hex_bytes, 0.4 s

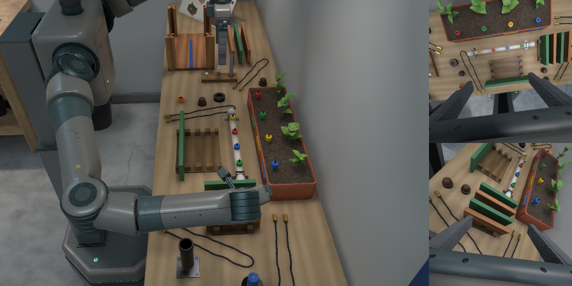R 76 852 675, 5 76 65, 91 -30 28, 128. L 20 618 1117, 0 100 0, 6 0 -100, 128. Base. Camera 1055, 0 68 73, 100 0 0

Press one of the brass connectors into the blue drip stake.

7D2AC099C83A850A76000800800800800800800000800800800
